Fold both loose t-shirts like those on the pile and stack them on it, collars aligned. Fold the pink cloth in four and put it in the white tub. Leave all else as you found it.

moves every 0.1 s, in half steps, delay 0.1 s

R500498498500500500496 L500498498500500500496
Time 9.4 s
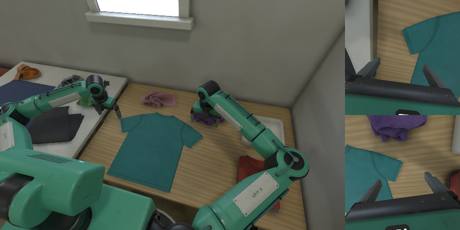C551 R530684386500600500596500472110e582642309 L404686405500600500596500473110e319642371

R481498490 L502500500
R449500478500500500491 L505504503500500500496
R429502471 L506508507
R424502470500500500496 L506510507500500500496
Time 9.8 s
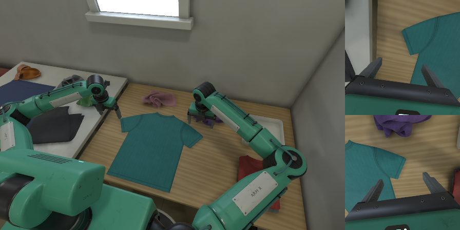C551 R523684383500600500596500472101e581642311 L405687406500600500596500473102e319642371

R426502469 L508508506
R426502469500500500496 L508506506500500500496
R426504469e477496531 L508508506
R426504469500500500496e471500532 L508508506502500500496
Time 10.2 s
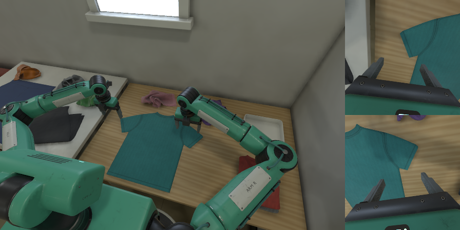C551 R507685377500600500596500472093e577643316 L407689408500600500596500473094e321643373

R429504471e470504535 L505508505
R429504471500500502495e468502535 L507506504500500500496
R429506471 L508508506
R431506472498500500496 L508508508500500500496
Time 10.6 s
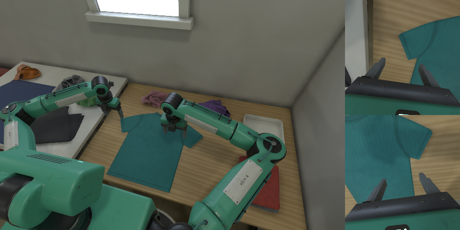C551 R491686371500600501596500472084e571642323 L408691409500600500596500473086e323644374

R432506474 L508508506
R431506472500500500496 L507508504500500500496
R433506472 L507508504
R435506473500500502496 L508508506502500500496
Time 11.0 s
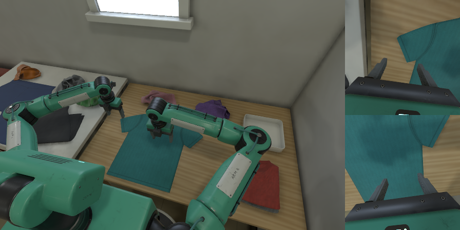C551 R476688366501600500596499472076e562643331 L409693411500600500596500473078e325645375

R433508473 L508506506
R433510473500500500496 L508506506500500500496
R435510473 L508508506
R438510474500500500496 L508508506500500500495
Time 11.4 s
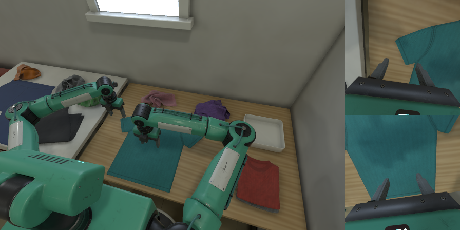C551 R461690361500600500596500472068e552644339 L411695413500600500596500473070e326646376

R438512474 L507506504
R436512475500500502497 L509506504500500502496
R436512475 L510508506
R438514474500498500496 L510508506500500500496
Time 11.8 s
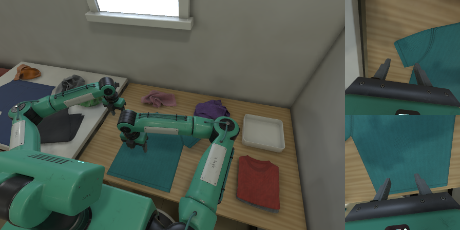C551 R447693356500600500596500472061e540646345 L413698415500600500596500473061e328647377

R440516476 L508508506
R440516476500500500496e443504519 L508506506502500500496
R440516476 L508506506
R440516476500500502496 L507506504500502500496
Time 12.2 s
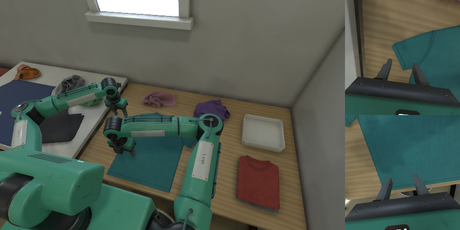C551 R434696351501600500596499472053e527647350 L414700417500600500596500473053e330648378

R440518476 L508508506
R443516477502500501496 L510508506500500500496
R443516477 L510508506
R443518477500500500500 L508506506
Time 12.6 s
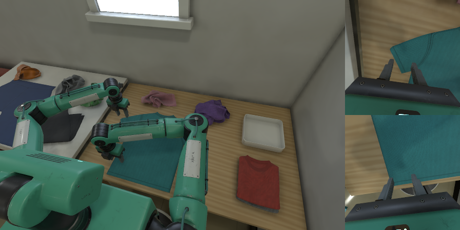C551 R421700347500600500596500472045e514650353 L416702418500600500596500472045e332649379

R459514484 L505504505
R482506492
hold
hold
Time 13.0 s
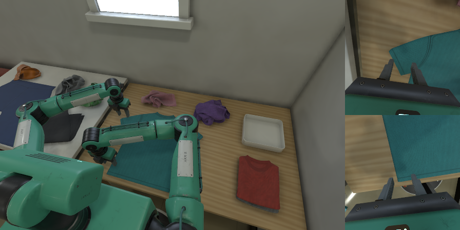C551 R413703345500600500596500472045e505651354 L416703419500600500596500472045e333649379

hold
hold
R501496498
R503496495 L503496495
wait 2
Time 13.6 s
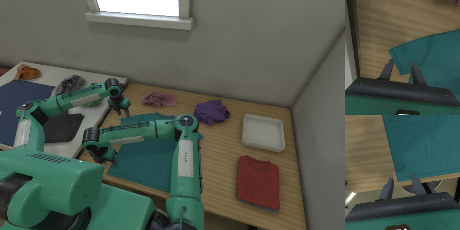C551 R414703344500600500596500472045e505651354 L417703419500600500596500472045e333649379

hold
R495510495500500500497 L488508503
R490520492 L476520510
R490524492500500500496 L472526511
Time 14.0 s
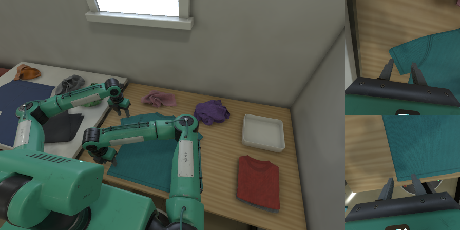C551 R413704344500600500596500472044e505652354 L416703419500600500596500472045e333650379

R492524494500500502496 L477524508
R495522495 L487520505
R497522495 L492520502e498502499
R499520496 L496520501
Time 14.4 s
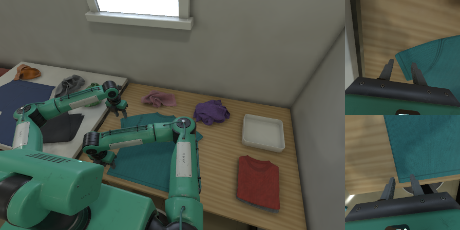C551 R411709343500600500596500472038e503655354 L411709422500600500596500472045e330652377

R500520498 L498520499
R501520498 L501520498
R501518498 L501516498
R501510498 L501508498
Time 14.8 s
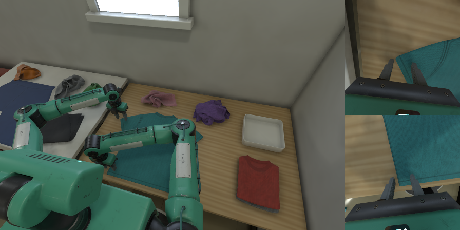C551 R411714343500600500596500472038e503658354 L410714422500600500596500472045e330653377

hold
hold
L501498498
R502500500 L501500498
R502502500 L501504498
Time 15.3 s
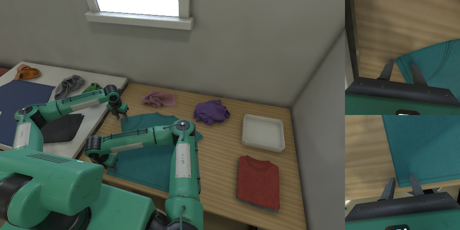C551 R411715343500600500596500472038e503659354 L410715422500600500596500472045e330654377

R501504498 L501506498
R501504498 L500504498
R501504498 L500504498
R501504498 L501504498
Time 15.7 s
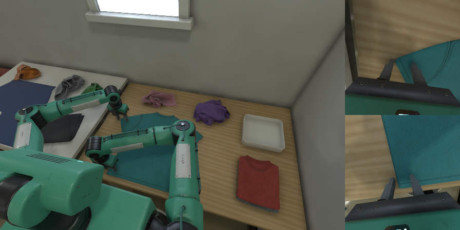C551 R411716343499600500596500472038e503659353 L410717422500600500596500472045e330654377

R500504498 L502504500
R500504498 L502504500
R501504498 L501506498
R501504498
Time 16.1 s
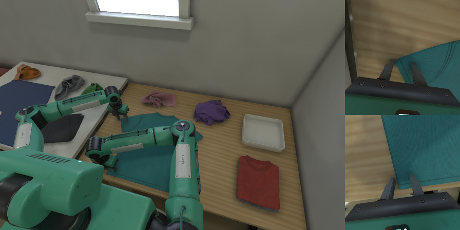C551 R411717343500600500596500472038e503660353 L410718422500600500596500472045e330655377

hold
R501504498500500500500
hold
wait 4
R501504498500500500495 L501504498500500502494
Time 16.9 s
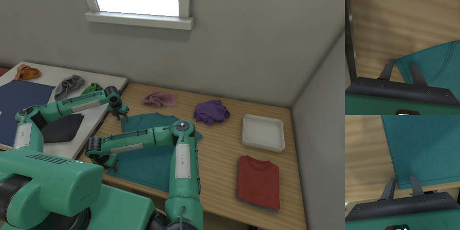C551 R411717343500600500596500472038e503660353 L410718422501600500596499472045e330655377

R503504497 L505504497
R505504497500500502494 L507504496500500502490
R507504496 L507504496
R507504496500500500496 L507504496500500500494
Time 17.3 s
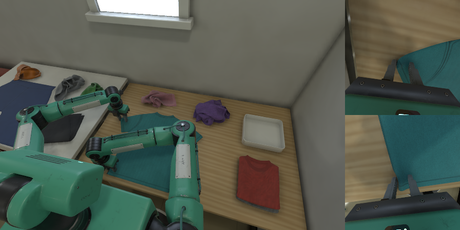C551 R411717343500600500596500472028e503660353 L411718422500600500596500472032e330655377

R507504496 L509504496
R507504496500500500495 L507504494500500502495
R509504496 L509504494
R507504496500500502495 L507504496500500502493
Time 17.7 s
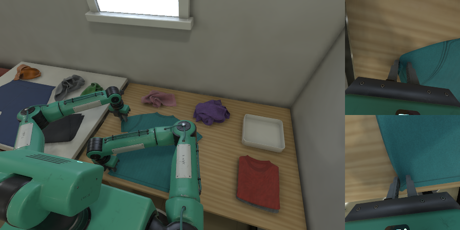C551 R412717342500600500596500472018e504660353 L412718421500600500596500472020e331655378

R507504496 L507504496
R507504496500500500493 L507504496500500500494
R511504495500500500493 L511504495500500500494
R509504496 L509504494
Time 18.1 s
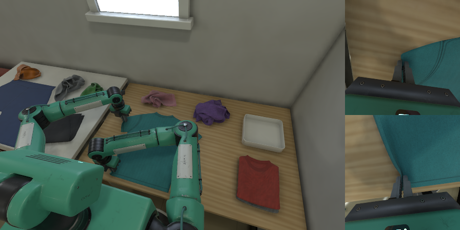C551 R414717342500600500596500472005e505660353 L414718421500600500596500472005e332655378

hold
hold
R504504499500500500490
hold
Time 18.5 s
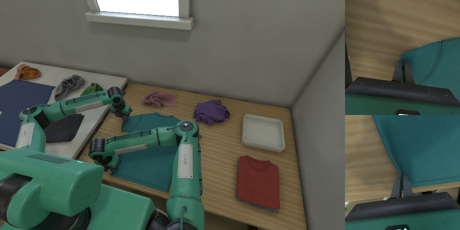C551 R414717342500600500596500472004e506660353 L415718421500600501596500472005e333655378

hold
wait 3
R503498497500500502500 L507486496501500504500
R505490497501500504500 L511468495501500506500
R507484496502500508500 L517454494502500508500
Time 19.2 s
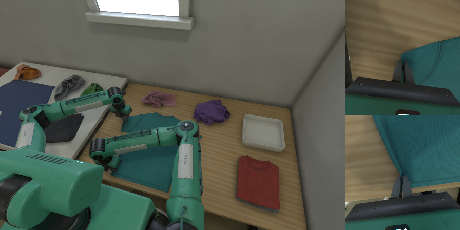C551 R415717342499600500596501472004e507660353 L415717421499600501596501472005e333655379

R507482496502500510500 L518452491502500508500
R507482496502500510500 L520452491502500510500
R509482496502500510500 L525454492503500512500
R511482493502500510500 L529452491503500512500
